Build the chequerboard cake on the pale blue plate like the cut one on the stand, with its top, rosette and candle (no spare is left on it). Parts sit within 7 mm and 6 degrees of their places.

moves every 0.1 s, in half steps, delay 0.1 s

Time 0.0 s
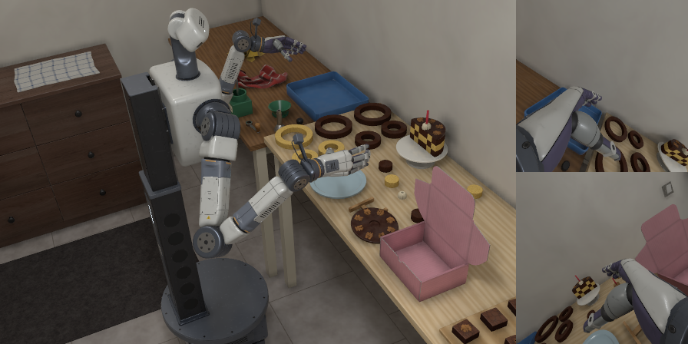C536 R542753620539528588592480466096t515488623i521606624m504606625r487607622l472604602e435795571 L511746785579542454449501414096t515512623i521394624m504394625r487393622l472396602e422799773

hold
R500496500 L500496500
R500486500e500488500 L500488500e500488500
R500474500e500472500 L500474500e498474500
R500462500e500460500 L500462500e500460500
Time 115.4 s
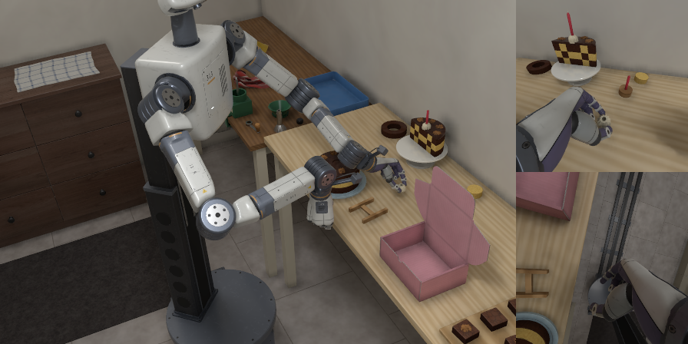C536 R521791589503569572497572431028t515517625i515576626m506544574r490540566l478539559e446742535 L587799636548581465440502420013t515473625i515434625m507456569r490460561l479460555e513748707

L437418530e496490560
L421434541e486494565
L412454547e478498565
L404472549e472502563
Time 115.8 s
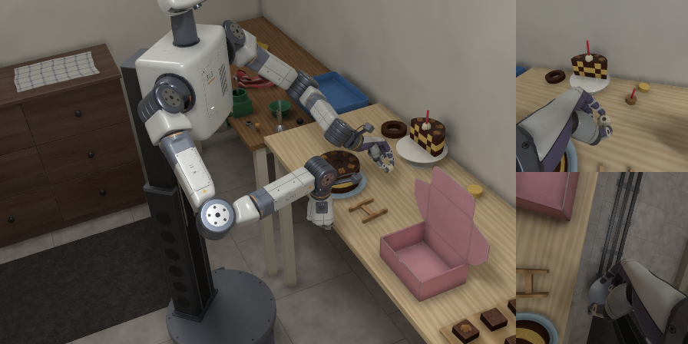C536 R521790589503569572497572431028t515517625i515576626m506544574r490540566l478539559e446742535 L573783644548581465439502420013t515473625i515434625m507456567r490459560l479459554e511747721

L400488550e466504561
L400502550e462504559
L404512549e460504555
L408522547e458506551
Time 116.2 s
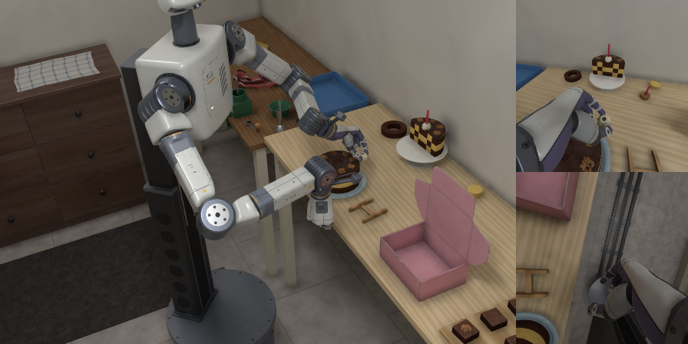C536 R521791590503569572497572431028t515517625i515576626m506544574r490540566l478539559e446742535 L553781654547581465439501420013t515473625i515434625m507456567r490459560l479459554e503747733

L423524539e463504541
L443524528e465506529
L467516517e473508517
L486510506e484508507
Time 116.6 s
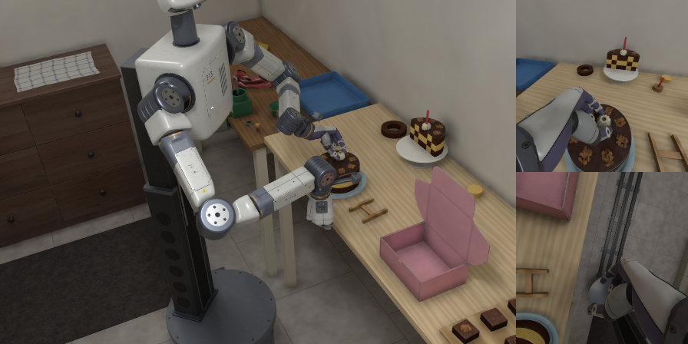C536 R521790590503570572498572431028t515517625i515576626m506544574r490540566l478539559e446742535 L539785661548581465439501420013t515473625i515434625m507456567r490459560l479459554e497748739

L498502500
hold
hold
L502506500
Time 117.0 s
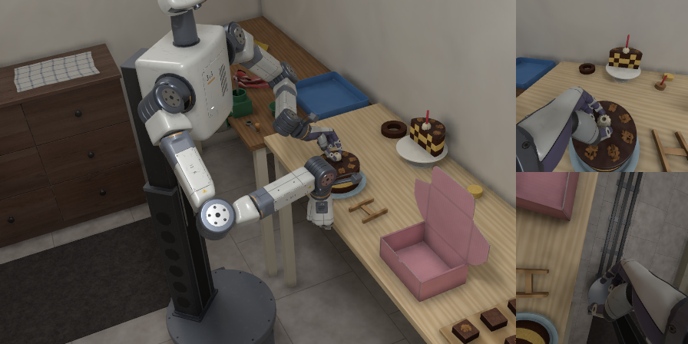C536 R521791589503570572497572431028t515517625i515576626m506544574r490540566l478539559e446742535 L537786662547581465440501420013t515473625i515434625m507456567r490459560l479459554e495749740

L502512502
L502514502
L500514500
L500514500
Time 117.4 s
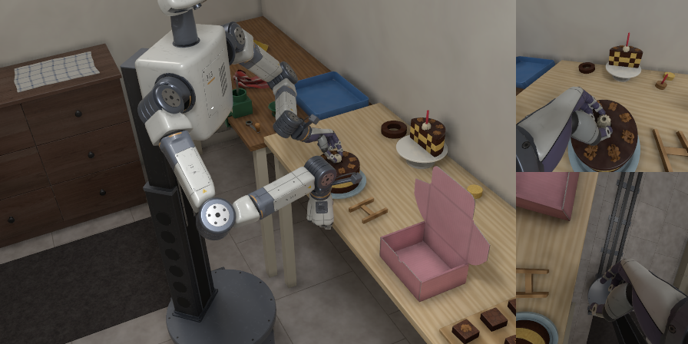C536 R521791590503570572497572431028t515517625i515576626m506544574r490540566l478539559e446742535 L538788662547581465439501420013t515473625i515434625m507456567r490459560l479459554e495749740

L500514500
L500508500
hold
hold
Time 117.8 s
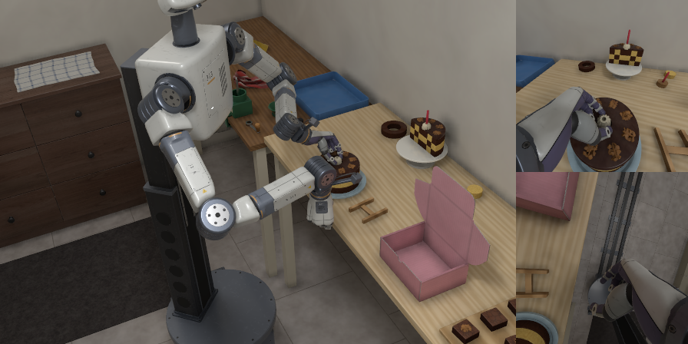C536 R521791590503570572497572431028t515517625i515576626m506544574r490540566l478539559e446742535 L538790662547581465439501420013t515473625i515434625m507456567r490459560l479459554e494750740

Lt500496499i500504499
Lt499500500i500501500
Lt500502500i500498500
Lt500504500i500496500
Lt500507500i500494500m500500502r500500502l500500501
Lr500500503l500501503
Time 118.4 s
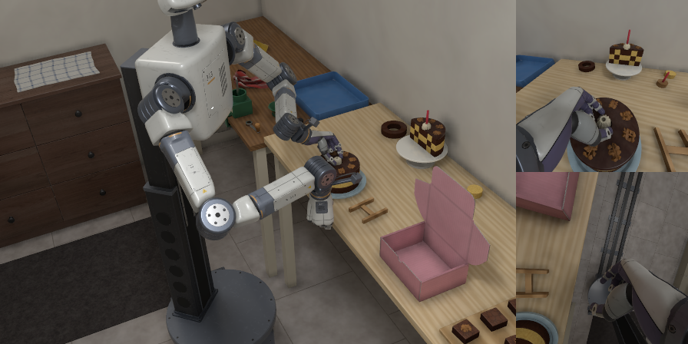C536 R521791590503570572497572431028t515517625i515576626m506544574r490540566l478539559e446742535 L538790662547581465439501420019t515477625i515430626m507456567r490459560l479459554e494750740

Li500498500m500500506r500500503l500502503
Lt500502499r500500503l501502503
L500490500m500500504l501501502
L502470500t500499500m500500502r500500502
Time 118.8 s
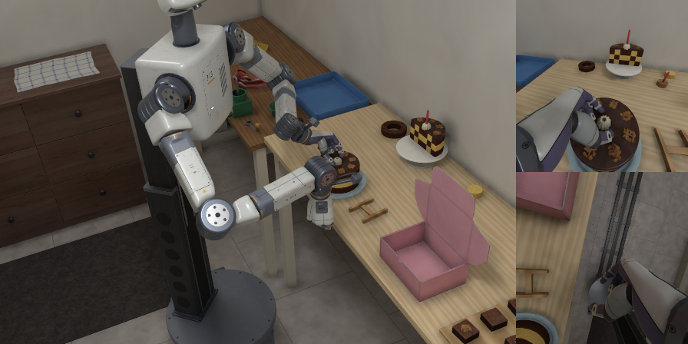C536 R521791590503570572497572431028t515517625i515576626m506544574r490540566l478539559e446742535 L538790662547581465439501420024t515481624i515427626m507457573r490459564l479462558e494750740

L524460495498500498500t500498500r500500502l500500501
L559466484498502496500e532484491
L591480477496506494500l500499501e537480485
L605494472494506494500e533484483
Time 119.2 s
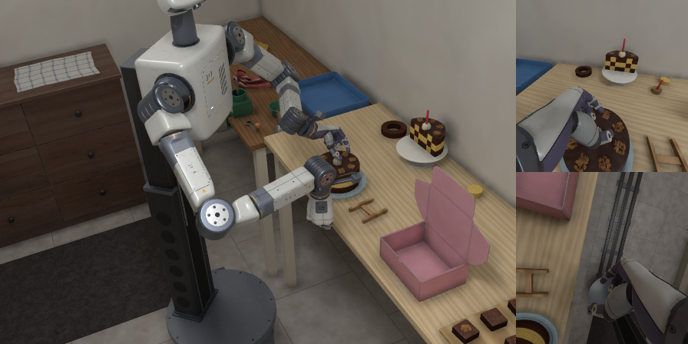C536 R521790590503570572498572430028t515517625i515576626m506544574r490540566l478539559e446742535 L546783660549580464439502421022t515479624i515427626m507457574r491459566l479462559e497748739

L607504472492506492500e529490481
L607508472492508490500e527492477
L607514474492510490500e525494475
L605516474492508490500e523496471
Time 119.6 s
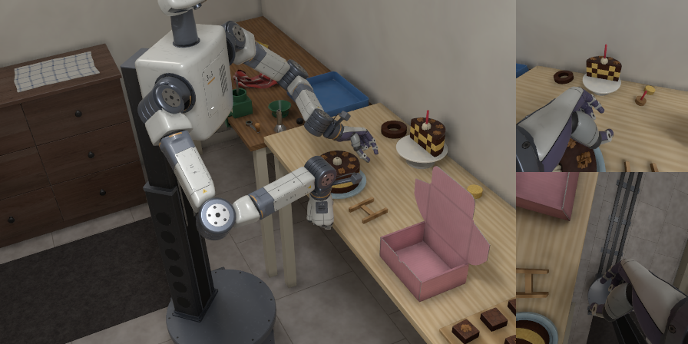C536 R521791590503570572497572430028t515517625i515576626m506544574r490540566l478539559e446742535 L568784654551575457435501424022t515479624i515427626m507457574r491459566l479461559e504746735

L607520474492508490500e525498465
L607522474492508490500e525498459
L605526474492508490500e524500453
L605528474492508490500e526500443
